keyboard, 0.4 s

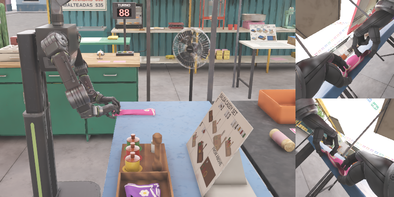R -189 669 1768, 54 74 40, 60 -67 44, 22, tips 13 21 104, 20 56 105, 6 56 105, -8 34 55, -17 33 50. L -194 668 1854, 62 74 -26, -69 67 28, 23, tips 13 -22 104, 20 -58 105, 5 -57 105, -9 -34 56, -18 -33 50. Base. Camera 670, 0 31 95, 100 0 0

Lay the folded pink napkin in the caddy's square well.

R> d3 r4 w3 x13 thumb 0 5 0 index 0 -7 0 middle 0 -5 0 L> d4 r5 s2 x11 thumb 0 -4 0 index 0 5 0 middle 0 7 0
